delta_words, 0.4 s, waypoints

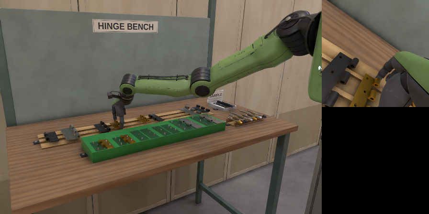R -182 406 1074, 0 100 1, -47 -1 88, 45, tips 15 6 125, 16 89 126, 6 43 68, -10 41 60. Base. Camera 431, 1 29 96, 100 -2 0

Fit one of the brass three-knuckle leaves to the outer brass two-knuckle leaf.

R up 19 near 3 tipright 1 close 15t502529496i502471497m500500497r500501497 B500500500
